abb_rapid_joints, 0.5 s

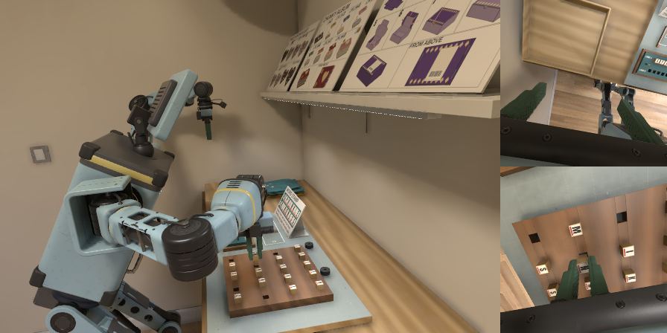R joints 120 57 -85 120 93 -94 -25, 440 -250 77, 0 0 -100, 100 -2 0, 16. L joints 37 134 16 104 139 -98 21, 358 394 352, 0 0 -100, 0 -100 0, 110. Torso joints 366. Base. Camera 326 -1093 554, 14 96 -24, 98 -16 -8
T_ROB_R: MoveAbsJ [120.3,56.6,-85.1,120.5,93.0,-94.2,-24.8], vmax, fine, tool0;
T_ROB_R: g_MoveTo 15.7;
T_ROB_L: MoveAbsJ [37.3,134.3,15.6,104.3,139.0,-97.6,21.2], vmax, fine, tool0;
T_ROB_L: g_MoveTo 110.0;
Set_torso [366.1];
Set_base [0.0,0.0,0.0];

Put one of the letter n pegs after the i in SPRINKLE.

T_ROB_R: MoveAbsJ [125.9,45.5,-83.2,117.9,99.2,-97.6,-15.8], vmax, fine, tool0;
T_ROB_R: g_MoveTo 0.0;
Set_base [0.0,-0.1,0.0];
